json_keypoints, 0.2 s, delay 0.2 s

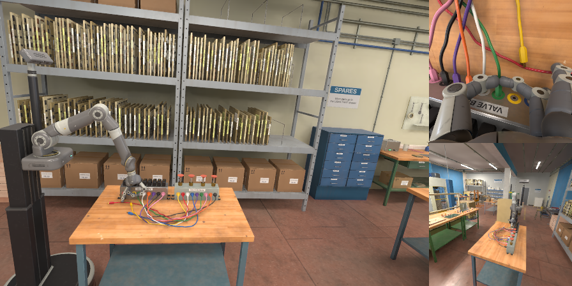R 634 31 56, 24 -3 -97, -97 2 -24, 0, tips 0 -14 159, 30 108 169, 0 7 161, -30 106 171. Base. Camera 867 -1671 925, 18 95 -24, 98 -16 8
{"arm": {"points": [604.8, 35.0, 171.9, 643.7, 30.6, 58.1, 624.3, 31.1, 53.2], "thumb": [0.0, -13.6, 159.4], "index": [30.3, 107.9, 169.5], "middle": [0.0, 7.0, 161.4], "ring": [-30.3, 105.8, 170.6]}, "base": [0.0, 0.0, 0.000]}

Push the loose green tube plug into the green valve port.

{"arm": {"points": [603.9, 43.8, 172.8, 643.1, 40.1, 59.0, 623.5, 40.6, 54.0], "thumb": [0.0, -8.1, 155.9], "index": [30.3, 114.5, 165.4], "middle": [0.0, 0.1, 157.4], "ring": [-30.3, 114.3, 165.2]}, "base": [0.0, 0.0, 0.003]}
